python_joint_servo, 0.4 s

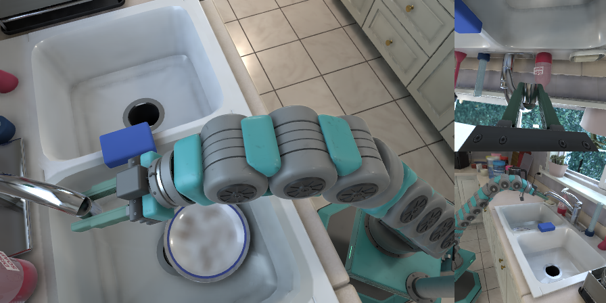R joints -67 10 15 0 -29 24 -8, 692 342 1073, 79 45 -42, -50 87 0, 28. Torso joints 211. Camera 458 371 1496, 17 -39 -90, -94 -35 -2
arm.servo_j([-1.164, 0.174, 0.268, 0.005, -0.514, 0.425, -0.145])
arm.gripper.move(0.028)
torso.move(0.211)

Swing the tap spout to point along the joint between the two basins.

arm.servo_j([-1.146, 0.140, 0.293, 0.029, -0.562, 0.414, -0.183])
arm.gripper.move(0.020)
